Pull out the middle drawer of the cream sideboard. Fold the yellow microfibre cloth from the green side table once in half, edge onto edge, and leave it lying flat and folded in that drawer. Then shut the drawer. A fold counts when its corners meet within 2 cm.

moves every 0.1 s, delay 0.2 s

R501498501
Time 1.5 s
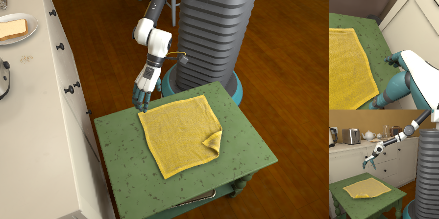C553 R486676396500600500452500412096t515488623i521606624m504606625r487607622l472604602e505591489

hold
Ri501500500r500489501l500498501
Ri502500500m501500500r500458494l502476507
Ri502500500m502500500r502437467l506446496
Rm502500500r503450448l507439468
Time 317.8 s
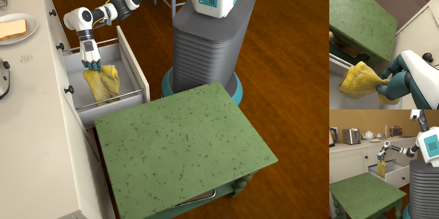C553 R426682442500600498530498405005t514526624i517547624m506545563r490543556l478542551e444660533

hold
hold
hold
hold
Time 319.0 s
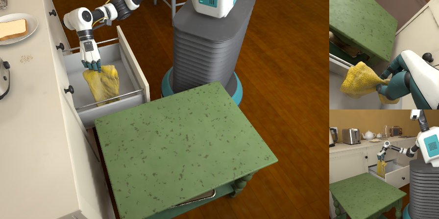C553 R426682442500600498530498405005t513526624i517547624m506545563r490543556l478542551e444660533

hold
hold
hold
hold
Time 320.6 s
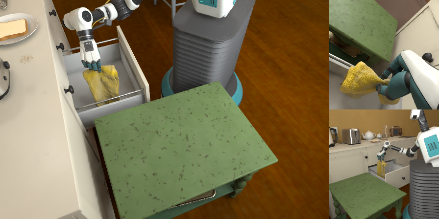C553 R426682442500600498530498405005t514526624i517547624m506545563r490543556l478542551e444660533

R501500501
R500503502
R499508505
R498510509501501501500
R496513514503501501500
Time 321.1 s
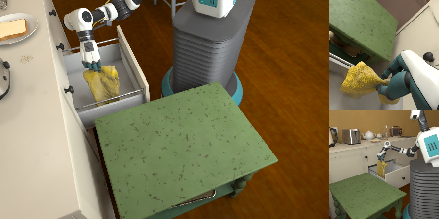C553 R426684443500600498530498405005t514526624i517547624m506545563r490543556l478542551e444660534

R494514518504500502500
R492515522505499502500
R491514525506499502500
R490513528507500502500
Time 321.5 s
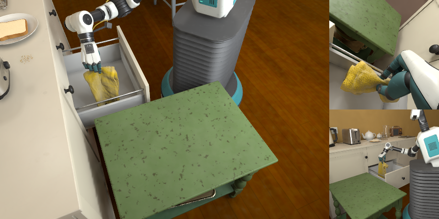C553 R423690449498600502529503404005t513526624i517547624m506545563r490543556l478542551e444659539

R489511529507500502500
R489511530507499502500
R489512529507499502500
R489514529507500502500
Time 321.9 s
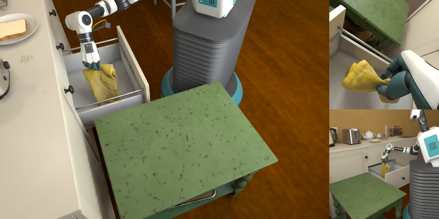C553 R418696460495599511530512405005t514526625i517547624m506545563r490543556l478542551e443654547

R490515528507500502500
R490516527506500502500
R491518527506500502500
R490519526506500502500
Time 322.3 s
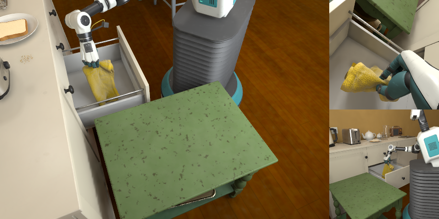C553 R414702472493598520530521407005t514526625i517546624m506545563r490543556l478542551e442650552

R491520525505500502500
R491521524505500502500
R492522524504500502500
R492523523504500502500
